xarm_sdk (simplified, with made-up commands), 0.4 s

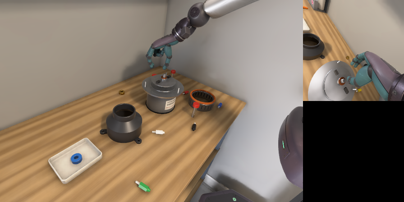R 636 -27 199, 3 -1 -100, 94 33 3, 39, tips 15 20 125, 24 74 126, 6 74 125, -10 40 66, -21 39 60. Base. Camera 311 544 483, 42 -70 -58, -82 -56 8
arm.set_servo_cartesian([636.3, -27.4, 199.1, 178.5, 1.2, 109.5])
arm.set_gripper_position(343)
arm.move_thumb(15.3, 19.9, 124.6)
arm.move_index(23.9, 73.8, 125.7)
arm.move_middle(6.4, 73.6, 125.1)
arm.move_ring(-9.7, 40.0, 65.6)
arm.move_little(-21.2, 38.6, 59.6)
base.move(0.0, 0.0, 0.0)

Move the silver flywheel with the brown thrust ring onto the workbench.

arm.set_servo_cartesian([605.4, -35.1, 187.6, 178.4, 0.8, 107.1])
arm.set_gripper_position(340)
arm.move_thumb(15.2, 20.3, 123.9)
arm.move_index(23.9, 73.7, 125.7)
arm.move_middle(6.0, 74.2, 124.9)
arm.move_ring(-9.7, 39.9, 65.6)
arm.move_little(-20.6, 38.9, 59.0)
base.move(0.0, -0.2, 0.0)
